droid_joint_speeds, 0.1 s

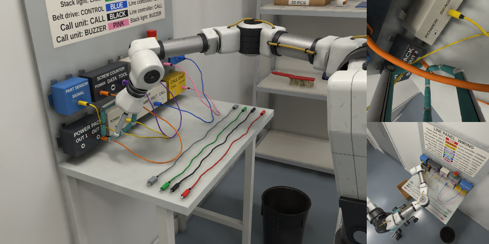R joints 102 18 -95 77 -112 66 53, 760 53 67, 54 11 -83, -82 -16 -55, 12, tips 0 -24 199, 7 4 196, -5 1 196. Torso joints 245. Base. Camera -56 759 584, 54 -73 -41, -81 -58 -4

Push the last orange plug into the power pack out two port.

[-0.01, -0.04, 0.01, -0.13, 0.07, 0.01, -0.12, 0.94, 0.000, 0.000, 0.000, 0.000, 0.000, 0.000, 0.000, 0.000, 0.000, 0.000, 0.000, 0.000, 0.00]
